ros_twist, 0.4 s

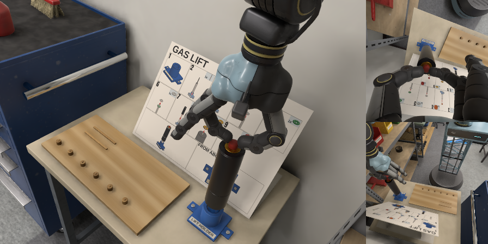R 777 -341 1029, 0 1 -100, -35 94 1, 9, tips 0 -19 158, 30 99 175, 0 14 161, -30 99 175. Camera 414 -522 1393, 58 49 -65, 71 -69 11

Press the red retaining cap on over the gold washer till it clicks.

twist: {linear: {x: -0.002, y: 0.000, z: 0.020}, angular: {x: 0.00, y: 0.00, z: 0.00}}
gripper: {position: 0.017}
thumb: {thumb_x: 0.000, thumb_y: -0.008, thumb_z: -0.002}
index: {index_x: 0.000, index_y: 0.051, index_z: -0.034}
middle: {middle_x: 0.000, middle_y: 0.012, middle_z: -0.001}
ring: {ring_x: 0.000, ring_y: 0.039, ring_z: -0.025}
